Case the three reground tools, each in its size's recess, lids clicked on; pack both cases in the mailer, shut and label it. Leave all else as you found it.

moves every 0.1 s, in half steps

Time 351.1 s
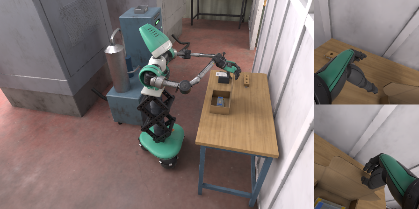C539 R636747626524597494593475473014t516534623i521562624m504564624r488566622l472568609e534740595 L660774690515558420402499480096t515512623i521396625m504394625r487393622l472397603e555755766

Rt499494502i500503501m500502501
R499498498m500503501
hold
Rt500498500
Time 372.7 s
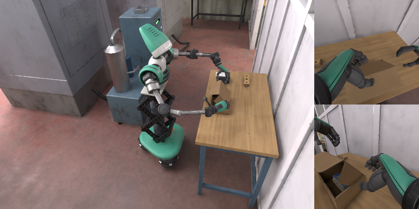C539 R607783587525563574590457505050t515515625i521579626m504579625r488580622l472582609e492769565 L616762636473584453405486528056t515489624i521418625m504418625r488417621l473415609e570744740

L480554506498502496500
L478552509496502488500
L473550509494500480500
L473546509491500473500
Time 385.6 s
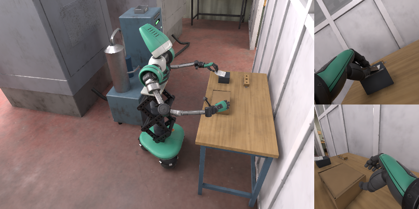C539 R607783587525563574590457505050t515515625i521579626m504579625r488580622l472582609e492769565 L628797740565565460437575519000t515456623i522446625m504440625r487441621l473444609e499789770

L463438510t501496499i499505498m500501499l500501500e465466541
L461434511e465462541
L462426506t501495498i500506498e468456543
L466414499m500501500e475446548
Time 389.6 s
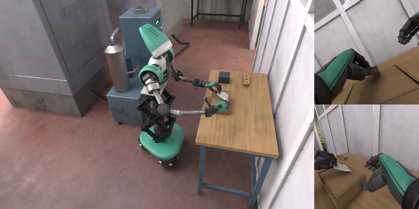C539 R607783587525563574590457505050t515515625i521579626m504579625r488580622l472582609e492769565 L610788632563566459436574520000t515457623i520447625m504441624r487441621l473446609e527797730

L481538516i500507498
L487536514
L489534510
L494520505
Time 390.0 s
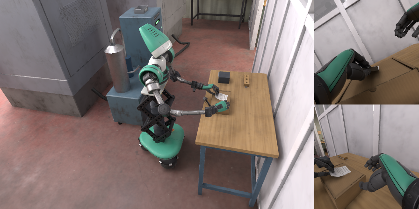C539 R607783587525563574590457505050t515515625i521579626m504579625r488580622l472582609e492769565 L607794634563566459436574520000t515457623i521447625m504441624r487441621l473446609e521799733

L497508504
hold
hold
L504496498504498512500t501495498i500505498
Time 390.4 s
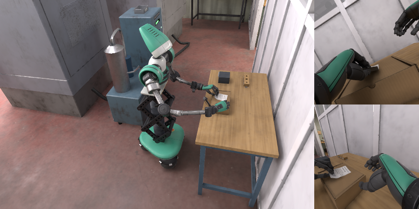C539 R607783587525563574590457505050t515515625i521579626m504579625r488580622l472582609e492769565 L606797635563566459436574520000t515457623i521447625m504441624r487441621l473446609e520800733

L508492498509498522500t500498500i500502500m500501500
L509490495511498526500t500501500i500499500m500499500r500499500l500499500
L507494496512498528500t500501500i500498500m500498500r500498500l500498500
L507494496511498530500t500502500i500498500m500497500r500497500l500497500
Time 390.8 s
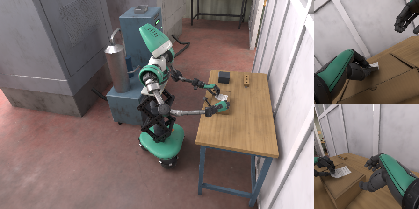C539 R607783587525563574590457505050t515515625i521579626m504579625r488580622l472582609e492769565 L608796635551578465424560523000t515458624i521446625m504441624r487440621l473445609e527798730

L510494497510500529500t500503500i500497500m500497500r500497500l500497500e541482479
L510496497510500529500t500509500i500493500m500494500r500494500l500493500e543480478
L510498497512498528500t500517500i500487500m500488501r500489500l498487500e548474480
L512498496512498528500t500524500i500483500m500483502r500485501l500483500e554468483
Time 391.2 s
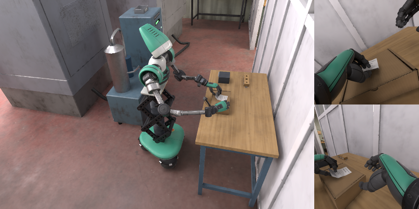C539 R607783587525563574590457505050t515515625i521579626m504579625r488580622l472582609e492769565 L609796634533590471413541526015t515467624i521439625m504434624r487433621l473438609e536793726

L512498496512500528500t500528498i500482500m500482501r500483501l499486501e556462487
L512500496512500528500t500524498m500489501r500490500l500487500e554462486
L510500497510500529500t500516498m500496500r500496500l500492499e544466480
L510502497511500530500m500501500r500502500e540466477
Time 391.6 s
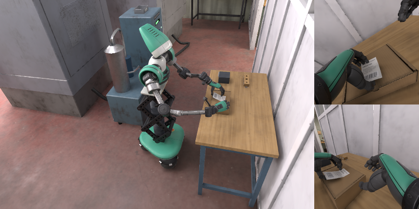C539 R607783587525563574590457505050t515515625i521579626m504579625r488580622l472582609e492769565 L611797634515597479406520529061t516495622i521421625m504417626r487418622l472420610e546786723

L509502495513500529500t500501500m500503500e541460479
L510502497512500528500t500498500m500503500e543456483
L510502497511500526500t500494501e538456483
L510506497512500528500t500493501e529462474
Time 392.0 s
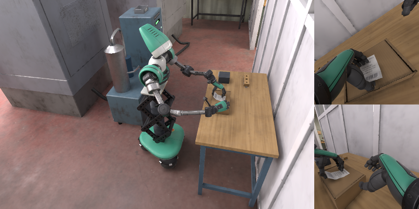C539 R607783587525563574590457505050t515515625i521579626m504579625r488580622l472582609e492769565 L612797633496599487404500530060t515496622i521421625m504420625r487420622l472418609e555777719

L508508498511500526500t500494501e518470469
L506512499506500517500t500494500e508484480
L502512499t499495500
L498512501t500495500
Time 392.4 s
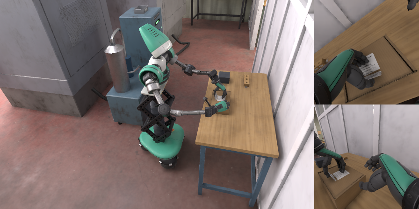C539 R607783587525563574590457505050t515515625i521579626m504579625r488580622l472582609e492769565 L613799633481598493406484529053t514489623i521421625m504421625r487420622l472418609e557773714

Lt501496501i500502500m500501500r500504500l500504500
Lt501492501i500504500m500503500r500506500l500506500
Lt501490500i500505499r500499500l500499500
Lt498508500
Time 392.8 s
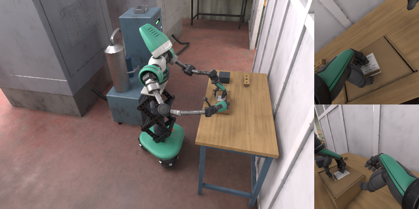C539 R607783587525563574590457505050t515515625i521579626m504579625r488580622l472582609e492769565 L613800633482598493406485529043t515481624i521425625m504422624r487424622l472422609e557773714

Lt498505501m500501500
Lt498508501
Lt499504501m500499500r500499500
Lt499505501r500501500
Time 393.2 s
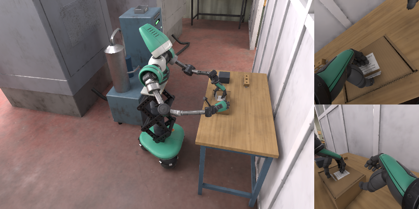C539 R607783587525563574590457505050t515515625i521579626m504579625r488580622l472582609e492769565 L613800633482598493406485529049t513489625i521426624m504423624r488421622l472418609e557773714

Lt499506501
Lt499506500
Lt499508500
Lt499508499m500498501
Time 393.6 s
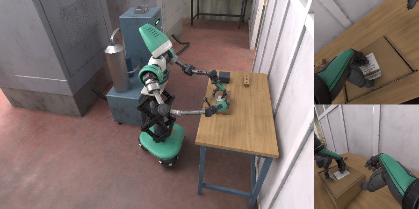C539 R607783587525563574590457505050t515515625i521579626m504579625r488580622l472582609e492769565 L613800633482598493406485529057t512497626i521426624m504423624r488421621l472418609e557773714

Lt499508499
Lt499508498
Lt499507499r500501500
Lt499506499
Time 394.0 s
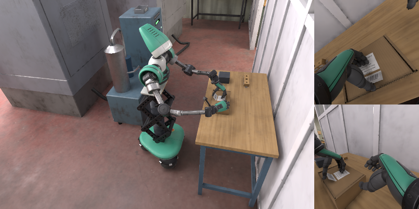C539 R607783587525563574590457505050t515515625i521579626m504579625r488580622l472582609e492769565 L613800633482598493406485529067t511507624i521426624m504423624r488421621l472418609e557773714

Lt499505499
Lt498512496
Lt499512496
Lt499510496
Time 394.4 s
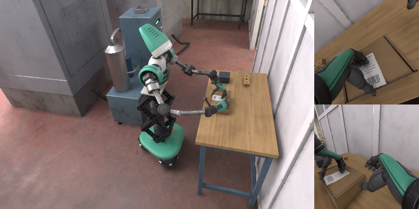C539 R607783587525563574590457505050t515515625i521579626m504579625r488580622l472582609e492769565 L613800633482598493406485529078t509518620i521426624m504423624r488422621l472418609e557773714

Lm500497501
Lr500501500
Lt499504498
Lt499505497m500500501r500498500
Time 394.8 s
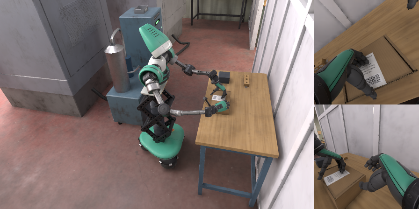C539 R607783587525563574590457505050t515515625i521579626m504579625r488580622l472582609e492769565 L613800633482598493406485529082t509522619i521426624m504423624r488422621l472418609e557773715

hold
Lt500504498
Lt500501500r500499500
Lm500499500
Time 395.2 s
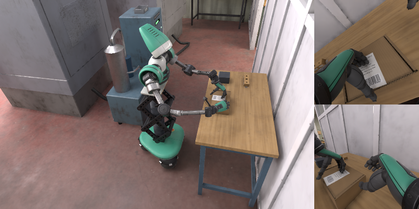C539 R607783587525563574590457505050t515515625i521579626m504579625r488580622l472582609e492769565 L613800633482598493406485529084t509524617i521426624m504423624r488421621l472418609e557773715

Lt500503498r500500501
Lr500501500
L500502500
L502498499t500499500r500499500
